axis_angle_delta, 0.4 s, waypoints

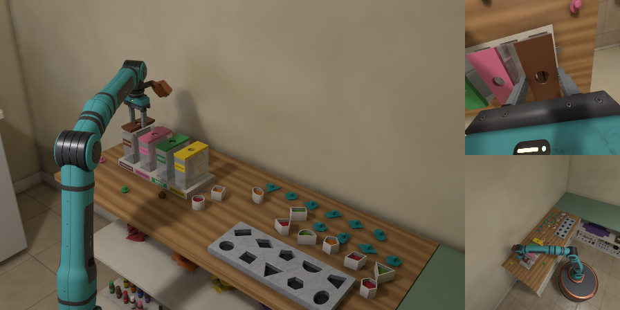R 522 561 191, -1 0 -100, -35 94 0, 57. Base. Camera -104 -1220 1103, 45 74 -50, 86 -51 2

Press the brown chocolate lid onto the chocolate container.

position: 0.0 0.0 -1.8; gripper: 4.7
base: 0.0 0.0 0.0
